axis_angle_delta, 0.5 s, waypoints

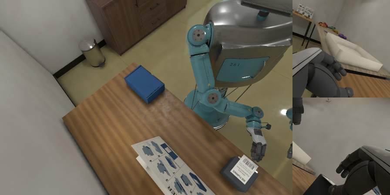R 551 44 92, 82 -20 -54, 52 -12 84, 30, tips 16 25 125, 21 69 125, 4 69 125. L 559 200 119, 70 -63 -32, -68 -73 -6, 28, tips 15 -26 124, 21 -69 126, 4 -69 125. Base. Camera 671 -365 960, -46 -16 -88, -7 99 -14

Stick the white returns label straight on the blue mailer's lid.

right position: 2.2 -2.1 -1.2; rotation: 0.09 -0.12 0.99 0.3; gripper: 1.1; thumb: -0.1 1.0 0.0; index: 0.0 -1.0 0.0; middle: 0.0 -1.0 0.0
left position: 0.0 0.0 0.0; gripper: 2.9; thumb: 0.0 0.0 0.0; middle: 0.0 -0.1 0.0
base: 0.0 0.0 0.0
